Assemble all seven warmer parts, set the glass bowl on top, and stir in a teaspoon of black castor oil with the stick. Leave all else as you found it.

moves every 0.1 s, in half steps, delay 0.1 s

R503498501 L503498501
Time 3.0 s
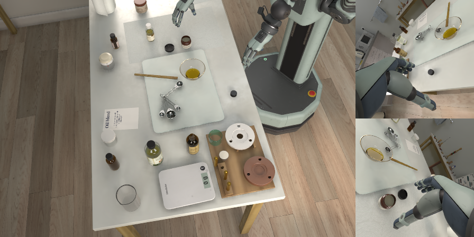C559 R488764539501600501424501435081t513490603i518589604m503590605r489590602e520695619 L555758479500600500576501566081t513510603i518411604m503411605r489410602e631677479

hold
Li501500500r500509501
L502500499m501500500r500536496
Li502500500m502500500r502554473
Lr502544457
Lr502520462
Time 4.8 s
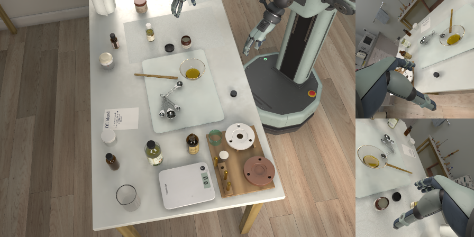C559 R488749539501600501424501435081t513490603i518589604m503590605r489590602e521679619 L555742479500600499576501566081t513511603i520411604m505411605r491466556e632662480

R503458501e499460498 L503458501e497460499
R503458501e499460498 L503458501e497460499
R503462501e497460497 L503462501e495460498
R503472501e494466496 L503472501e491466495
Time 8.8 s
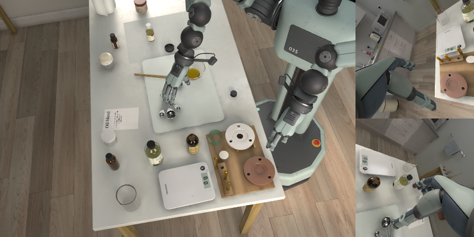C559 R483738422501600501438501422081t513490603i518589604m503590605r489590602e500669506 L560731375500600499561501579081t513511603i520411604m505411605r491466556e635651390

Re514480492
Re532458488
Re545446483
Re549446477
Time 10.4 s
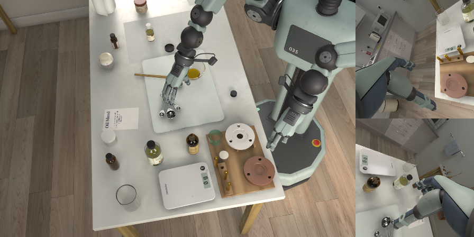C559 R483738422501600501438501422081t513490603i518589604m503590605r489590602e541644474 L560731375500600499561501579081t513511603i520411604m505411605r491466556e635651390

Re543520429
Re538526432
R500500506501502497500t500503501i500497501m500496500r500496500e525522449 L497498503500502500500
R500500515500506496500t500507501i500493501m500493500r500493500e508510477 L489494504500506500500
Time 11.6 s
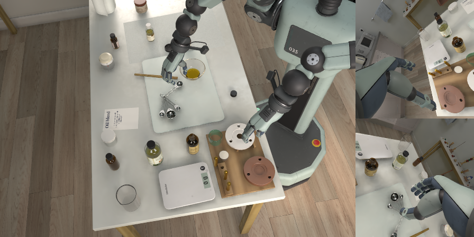C559 R482742445522598504418520446037t513514605i518564606m503564605r490565602e544646468 L541726379505600502585494552081t513511603i520411604m505411605r491466556e625654389

R496512577507532480500t500499500i500498500m500498500r500498500e472502511 L457486510503524497500
R494512578507530480500t500502500m500499500e471504507 L471490507501518497500
R496512577507530480500t501515497i500492498m500496499e468504512 L486496503
R496512577508530482500t500501500i500499500m500498500
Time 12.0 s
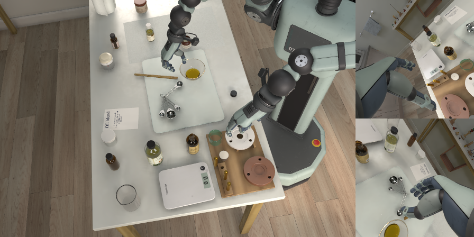C559 R481744461537593502413535466034t513516605i518562606m503563605r490563602e538646471 L533724381508600503592491537081t513511603i520411604m505411605r491466556e619655390

R496512577506530483500t500498500 L503496501501500502500
R496512577506530483500
R496512572506528483500 L503498501
R497512568506526483500
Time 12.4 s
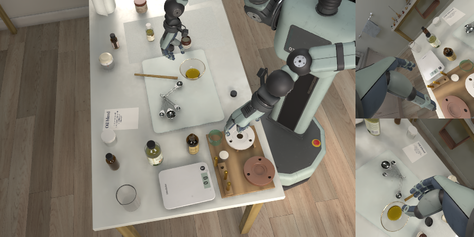C559 R480747477548587497413548488032t513517604i518561606m503561605r490562602e531647477 L532724381508600503593491537081t513511603i520411604m505411605r491466556e619655390

R498508555505522485500
R500504539505516490500
R502502521
R503500507502502499500
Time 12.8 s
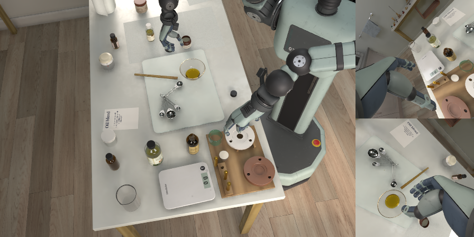C559 R479749487556583492417556501032t513517604i518561606m503561605r490562602e526648480 L532724381508600503592491537081t513511603i520411604m505411605r491466556e619655390

hold
hold
hold
hold
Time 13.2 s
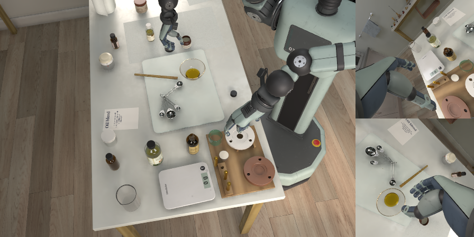C559 R479749487556583492417556502032t513517604i518561606m503561605r490562602e526648480 L532724381508600503592491537081t513511603i520411604m505411605r491466556e619655390

hold
R504496500 L507498502
hold
hold
hold
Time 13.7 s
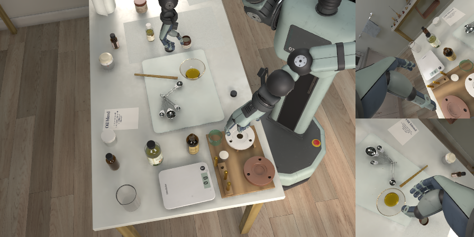C559 R480749487556583492417556502032t513517604i518561606m503561605r490562602e526648480 L533724381508600503592492537081t513511603i520411604m505411605r491466556e620655390

L503500501500502500500i500501501
L499508503498506501500t500496501i500506501m500504500
L498520505496510501500t500493501i500510501m500507500
L495540509494520502500t500490501i500511500m500510500
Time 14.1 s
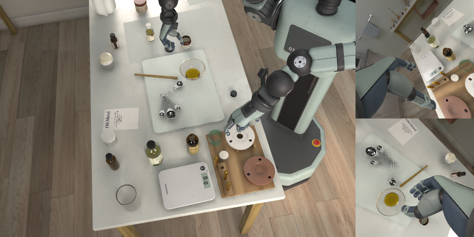C559 R480749487556583492417556502032t513517604i518561606m503561605r490562602e526648480 L532726381508600502594492534079t513507604i520418606m505414605r491466556e619656389

L491556510493530503500t500490500m500511500
L487566511491534504500t500489500i500506499m500511500
L486568514490536506500t500495500i500503500m500505500
L487568516490536506500t500495500i500504500m500505500
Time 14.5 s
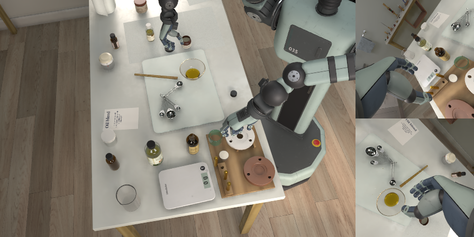C559 R480749487556583492417556502032t513517604i518561606m503561605r490562602e526648480 L529739383505600494599496511056t513495604i520427605m505426605r491466556e616661385

L489570515491536506500t500495500i500502500m500502500r500500499e476542471
L488570513491536506500t500487499i500506500m500506499r500500498e474546472
L487572511490536506500t500499500i500501500m500501500r501500500e472548477
L488582513489536504500r500500501
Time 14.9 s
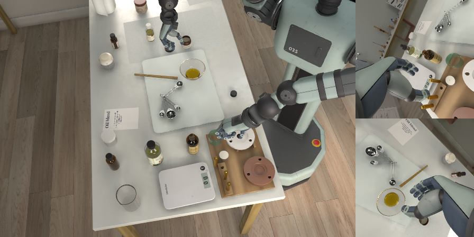C559 R480749487556583492417556502032t513517604i518561606m503561605r490562602e526648480 L525754386499599486599499485043t513487604i520431605m505431605r492466555e610669380

L488594513491534504500r500500501
L491602510493528503500
L494604507495520504500
L500594504497510503500
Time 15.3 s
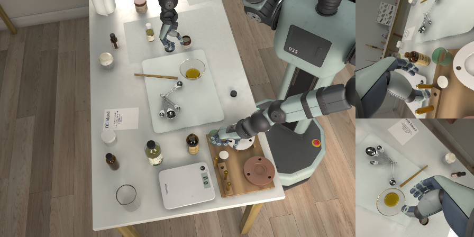C559 R479749487556583492417556502032t513517604i518561606m503561605r490562602e526648480 L523775387493598481594500465050t513492604i520430605m505429605r492466556e602682377

L503576503
L503552503
L503534501500500500500
L503514501
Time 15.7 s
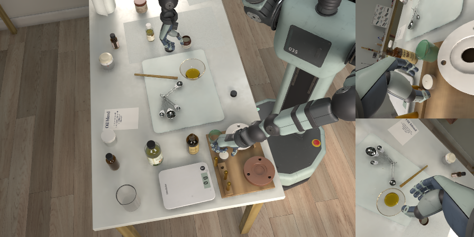C559 R480749487556583492417556502032t513517604i518561606m503561605r490562602e526648480 L522788388493598481593500464050t513492604i520430605m505429605r492466556e598691376

hold
hold
hold
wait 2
L501504497t500499500
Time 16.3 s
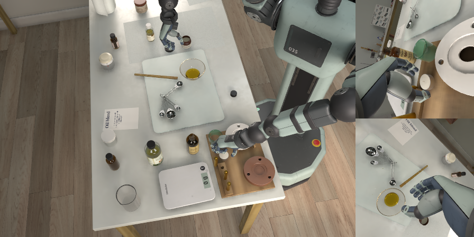C559 R480749487556583492417556502032t513517604i518561606m503561605r490562602e526648480 L523788388493598481593500464050t513492604i520430605m505429605r492466556e598692376

L499510496t500493500i500503500m500503500r500500499
L499520498t500498500i500501500m500501500r500501500
L499526498t500496500i500502500m500502500r500501500e494528496
L499524498t500502500r500500501e496528495
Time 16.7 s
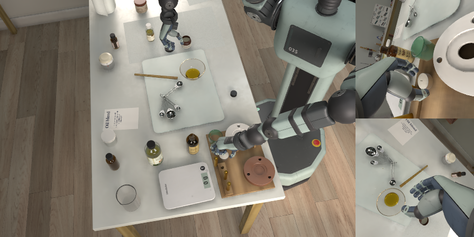C559 R480749487556583492417556502032t513517604i518561606m503561605r490562602e526648480 L522792387493598481593500464045t513488605i520431605m505431605r492467555e597695376

L502516499
L503508501t500502500
hold
Lr500500499
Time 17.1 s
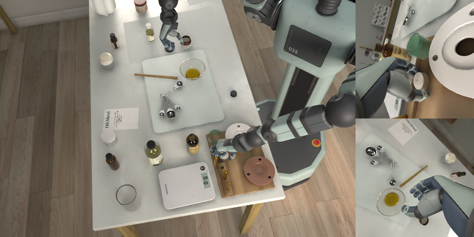C559 R480749487556583492417556502032t513517604i518561606m503561605r490562602e526648480 L522794387492598481593500464045t513489605i519432605m505432605r492466556e597697375

Li501499500
Lt500498500i501501500m500502500
Lt500495500i501505500m500505500
Li500505500m500505500
Lt500495500i500505500m500505500
Lt500496500i500505500m500505500
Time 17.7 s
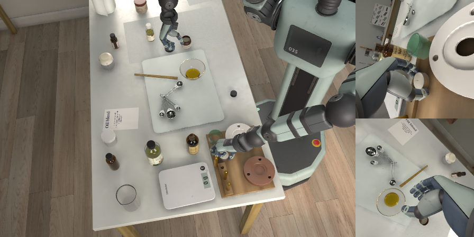C559 R480749487556583492417556502032t513517604i518561606m503561605r490562602e526648480 L521794387492598481593501464037t513485605i520435605m505436605r492466555e597697375

Lt500496500i500505500m500505500
Lt500496500i500505500
Lt500499500i500501500m500501500
Lt500496499i500502499m500502499r500500499
Lr500500498
Lt500495499i500504500m500503499r500500497
hold
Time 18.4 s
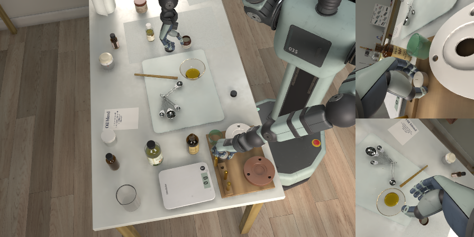C559 R480749487556583492417556502032t513517604i518561606m503561605r490562602e526648480 L521794387492598481593501464031t513482604i520437605m505440605r492466554e597697375

Li500503500r500499498
hold
hold
L504492499
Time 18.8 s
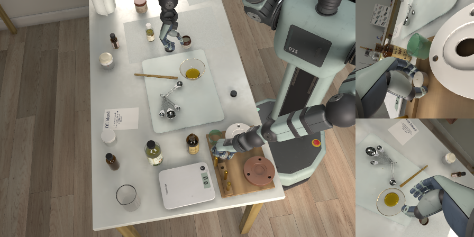C559 R480749487556583492417556502032t513517604i518561606m503561605r490562602e526648480 L521794387492598481593501464031t513482604i520438605m505440605r492465551e597697375

L504478499
L504454499
L504434500
L512420497500496500500
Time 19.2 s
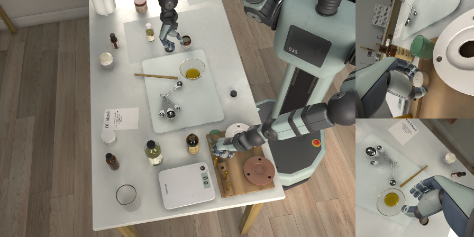C559 R479749487556583492417556502032t513517604i518561606m503561605r490562602e526648480 L522788387493598481593500464030t513482604i520438605m505441605r492465551e599691376

L525416492500490500500
L550440478500480500500
L569470469500470500500e555468481
L582492463500464500500
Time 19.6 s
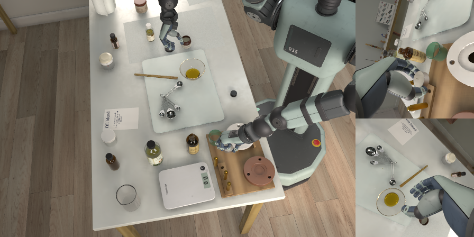C559 R480749487556583492417556502032t513517604i518561606m503561605r490562602e526648480 L529774384494598480597500474030t513482604i520438605m505441605r492465551e609680374

L584498463500462500500
L584498463500462500500
L581502466499462498500
L572518470499468498500
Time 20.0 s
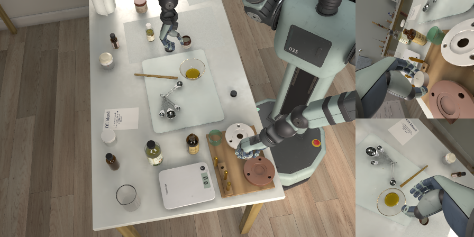C559 R480749487556583492417556502032t513517604i518561606m503561605r490562602e526648480 L546774376500598479600501501030t513482604i520438605m505441605r492465551e619676371

L555534476500476500500
L531550486
L512554497500496500500
L503544501
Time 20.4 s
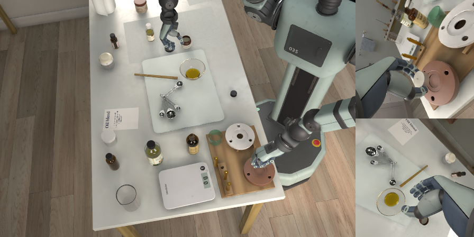C559 R480748487556583492417556502032t513517604i518561606m503561605r490562602e526648480 L555782372503598479599500515030t513482604i520438605m505441605r492465551e620681368

L501528502
L503514501
hold
hold
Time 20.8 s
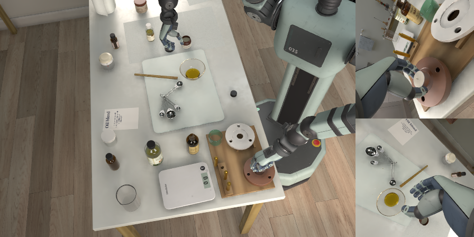C559 R480749487556583492417556502032t513517604i518561606m503561605r490562602e526648480 L555787372503598479599500515030t513482604i520438605m505441605r492465551e619684367

hold
hold
L499500498504500500500
L498500494510500503500
L496502491512500504500
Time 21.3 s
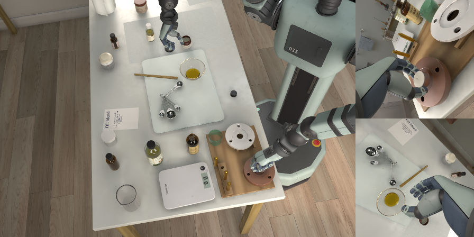C559 R480749487556583492417556502032t513517604i518561606m503561605r490562602e526648480 L555787372503598481599500515030t513482604i520438605m505441605r492465551e620685366

L496504491512500504500
L498506494509500501500
R503498501 L499508498e506514493
L503510501
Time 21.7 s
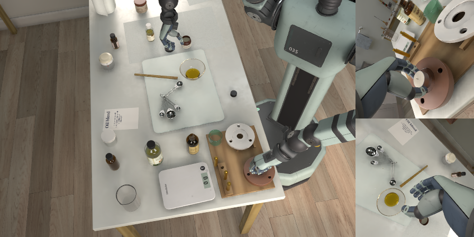C559 R480748487556583492417556502032t513517604i518561606m503561605r490562602e526648480 L554789370501599489599500515030t513482604i520438605m505441605r492465551e622687365

L503510501
L503508501
L503508501t501495500i499503500r500500499
L503498501
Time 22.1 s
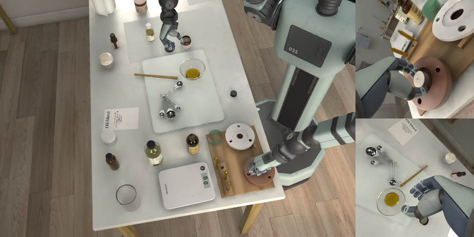C559 R480748487556583492417556502032t513517604i518561606m503561605r490562602e527648480 L554790370501599489599501515030t513482604i520438605m505441605r492465551e622689364

hold
hold
hold
hold
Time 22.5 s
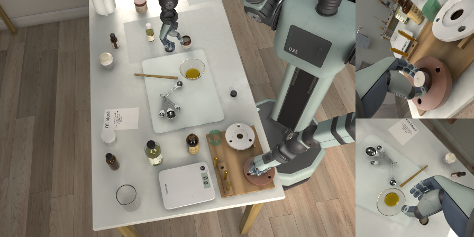C559 R480748487556583492417556502032t513517604i518561606m503561605r490562602e527648480 L554790370501599489599500515030t513482605i520438606m505441605r492465550e622689364

hold
L502500499
hold
L501502497
L501504497
L503498501
L503498501
hold
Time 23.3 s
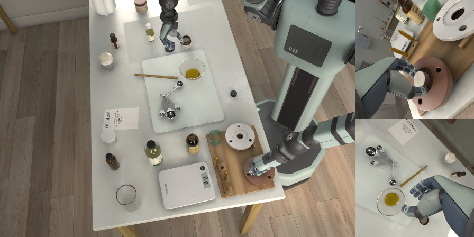C559 R480748487556583492417556502032t513517604i518561606m503561605r490562602e527648480 L554790370501599489599500515030t513482605i520438606m505441605r492465550e622689364

hold
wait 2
L502500499t500496499m500501500
L502498499t500498500i500501500
Lt500501500i500499500m500499500
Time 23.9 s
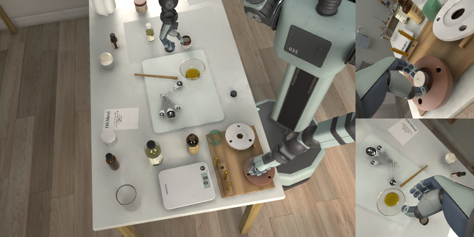C559 R480748487556583492417556502032t513517604i518561606m503561605r490562602e527648480 L554790370501599489599500515030t513482605i520438606m505441605r492465550e622689364

hold
Lt500501500i500499500m500499500
Lt500501500i500499500m500499500
Lt500503500i500498500m500497500
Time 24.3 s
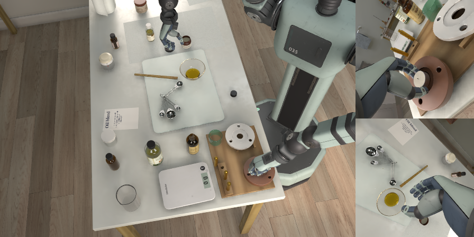C559 R480748487556583492417556502032t513517604i518561606m503561605r490562602e527648480 L554790370501599489599500515033t513483605i520436606m505440605r492465550e622689364

Lt500504500i500497500
Lt500504500i500498500
Lt500504500
Lt500504500i500498500
L502494499t500505500i500497500
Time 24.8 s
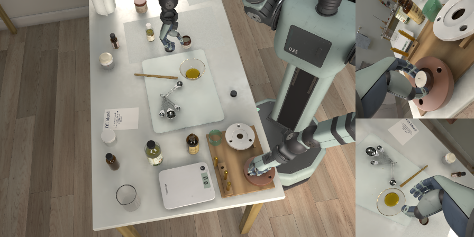C559 R480748487556583492417556502032t513517604i518561606m503561605r490562602e527648480 L554790370501599489599500515036t513485605i520436606m505437605r492465550e622689364

L502488499
L503476501
L501466502t500499500i500501500m500499500r500500502
L501468502t500497500i500503500r500501503
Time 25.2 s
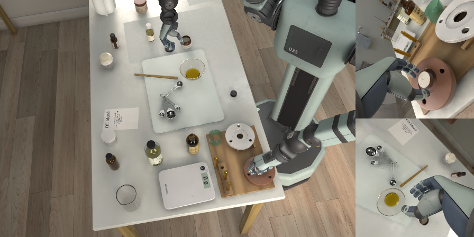C559 R480748487556583492417556502032t513517604i518561606m503561605r490562602e527648480 L554786370501599489599500515041t513489605i520433606m505437605r492465551e623685365

L503478501r500501504
L503488501t500497500
Lr500500502
hold
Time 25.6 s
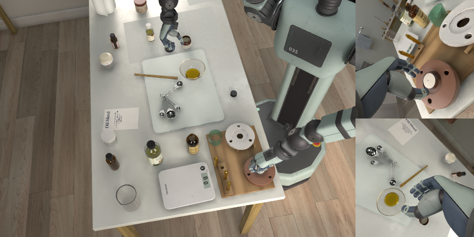C559 R480748487556583492417556502032t513517604i518561606m503561605r490562602e527648480 L554783370501599489599500515037t513485605i520436606m505436605r492466555e624683366

hold
L494498507501504502500t499502500i500498500m500497500
L486498514503510501500t499506500i500494500m500494500
L473498525502520499500t500509500i500491500m500491500
L464498535502528499500t500511500i500489500m500490500
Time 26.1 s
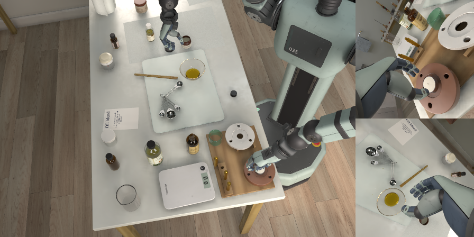C559 R480748487556583492417556502032t513517604i518561606m503561605r490562602e527648480 L551783372501599490600500508047t512490605i520431606m505431605r492466555e622683366

L455498543504532499500t500511500i500489500m500489500
L453498544504534499500
L452498547504536499500
L454498546504536499500
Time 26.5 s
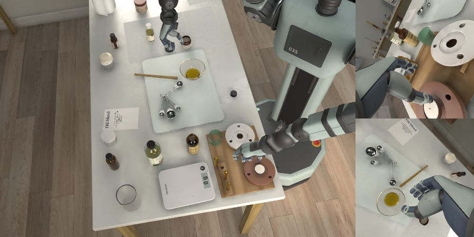C559 R480748487556583492417556502032t513517604i518561606m503561605r490562602e527648480 L541783382500600492599499483068t512501605i520420606m505420605r492466555e614685369

L452498547504536500500
L451498545504536500500
L452498547506536498500e457524517
L453498544504536499500
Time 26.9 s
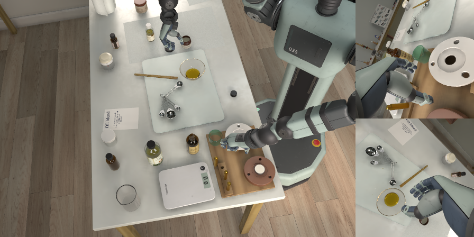C559 R480749487556583492417556502032t513517604i518561606m503561605r490562602e527648480 L530782391499600495591499458069t512501605i520420606m505420605r492466555e605688373

L454498546504536500500
L453496544504534500500
L455496543504532499500
L458498540504530499500
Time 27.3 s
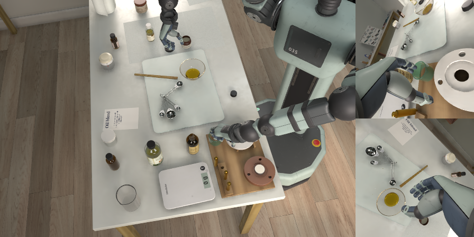C559 R480748487556583492417556502032t513517604i518561606m503561605r490562602e527648480 L520782401500600499578499437069t512501605i520420606m505420605r492466555e595692379

L469498531502524499500
L481498518503516501500
L495498509
hold
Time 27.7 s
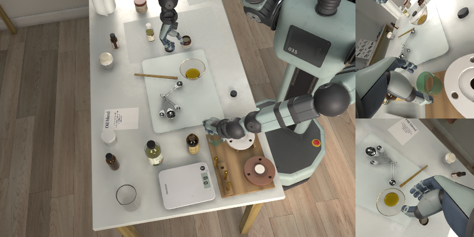C559 R480749487556583492417556502032t513517604i518561606m503561605r490562602e527648480 L515782405500600501569500428069t512501605i520420606m505420605r492466555e590696382

hold
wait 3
L502500499
hold
L502498499
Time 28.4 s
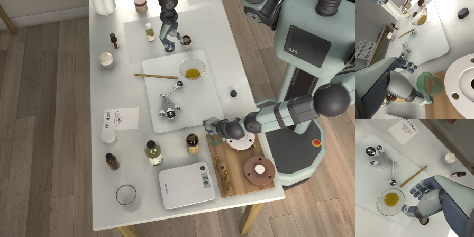C559 R480748487556583492417556502032t513517604i518561606m503561605r490562602e527648480 L515782405500600501569501428069t512501605i520420606m505420605r492466555e590696382

hold
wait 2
L502506499t500499500i500502500m500503500
L502516499i500499500m500501500
L502528499t500497500i500501500m500502500r500500498
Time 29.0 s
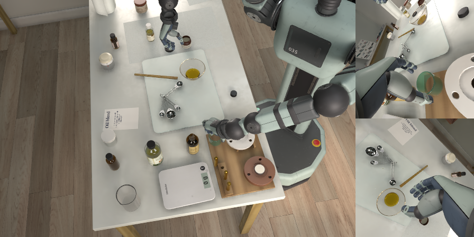C559 R480748487556583492417556502032t513517604i518561606m503561605r490562602e527648480 L514784405500600501569501428067t512501605i520421606m505421605r492466555e589697383

L502534499t500500499r500500501
L502530499t500499500i500500499r500500501
L504520500t500497500i500501500m500503500r500500499
L504510500t500499500i500501500m500501500r500500501
